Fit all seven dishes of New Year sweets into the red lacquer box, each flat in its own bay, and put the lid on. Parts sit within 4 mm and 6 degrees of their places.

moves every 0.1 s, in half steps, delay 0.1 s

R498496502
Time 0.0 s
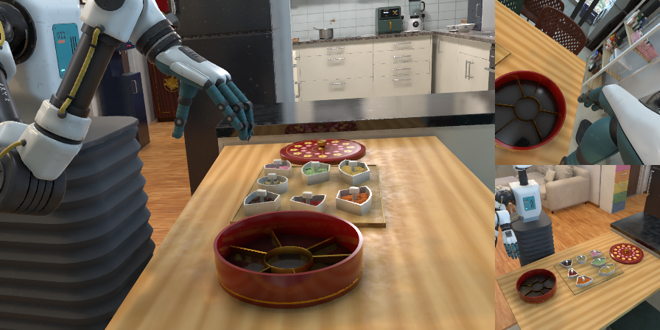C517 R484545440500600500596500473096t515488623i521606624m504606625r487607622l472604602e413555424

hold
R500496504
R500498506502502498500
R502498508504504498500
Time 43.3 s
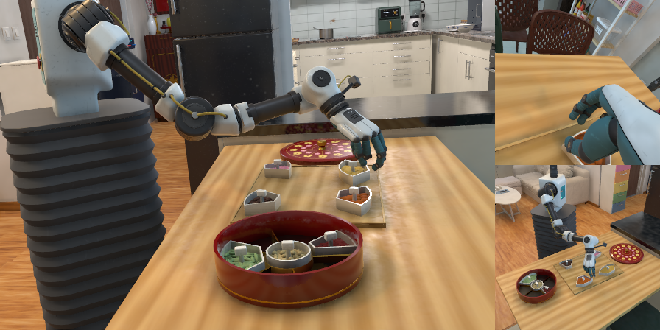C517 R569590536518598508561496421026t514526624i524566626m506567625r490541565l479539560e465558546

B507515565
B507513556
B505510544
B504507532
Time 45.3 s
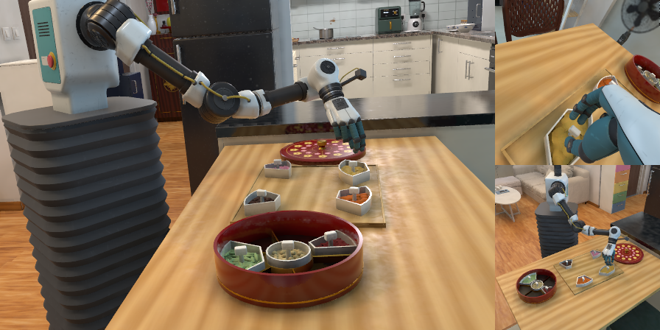C517 R567592572518598501512499401026t514526624i524566626m506567625r490541565l479539560e477555577

R486506480500522502500
R494500492500508500500
hold
hold
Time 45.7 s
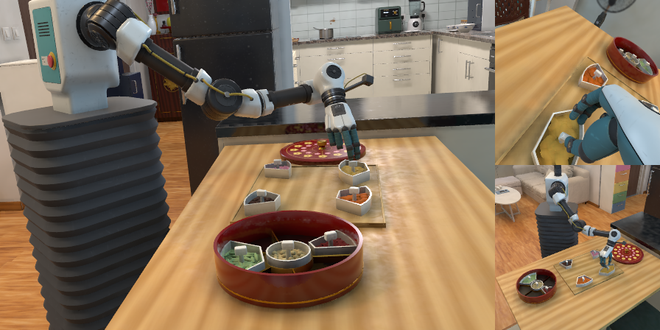C517 R564595567517599499493500400026t514526624i524566626m506567625r490541565l479539560e478553576

R496496500500500500500
R498500506
R500510516500498500500
R500516518
R498518512
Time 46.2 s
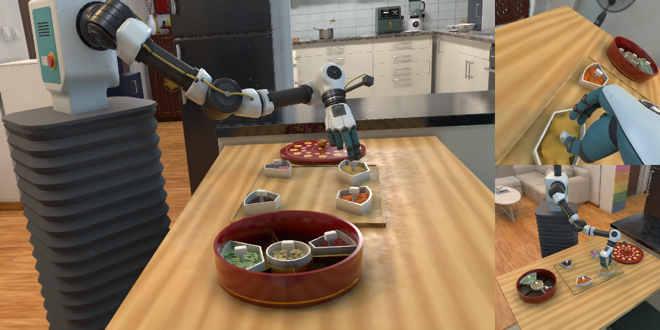C517 R564596568517599499493500400026t514526624i524566626m506567625r490541565l479539560e478553578

R498516502t501505500i500495500m500495500
R498516498
R498510498t500502500i500498500m500499500
R496504500t500506499i500496499m500498499l500500499
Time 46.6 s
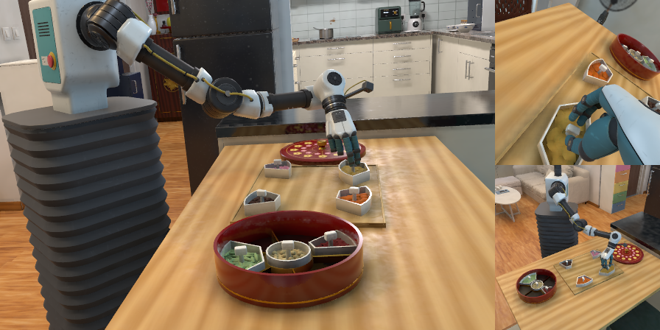C517 R565600569517599499494500400019t515530624i524563626m506563625r490541565l479539560e478553580

Rt500501500i500500499m500499500l500499500
Rl501500500
Rt500503500i500496500m500496500
Rt500504500i500497500m500495500
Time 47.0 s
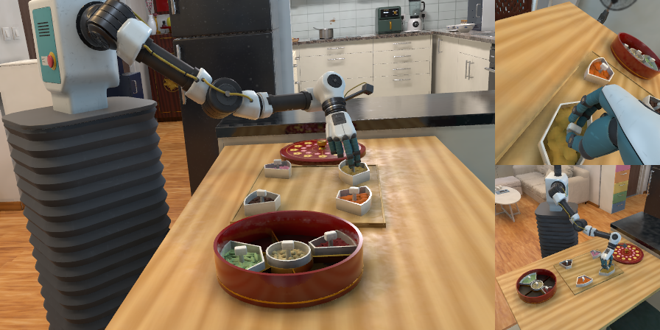C517 R565601569517599499494500400015t515532624i524561625m506562625r490541565l479539559e478553580

Rt500504500i500496500m500495500
Rt500499500i500499500m501500500
Rt500505498i499497499m500499499
Rt501511496i499495498m500496497r500500497l500500498
Rt501515495i499494498m499494497
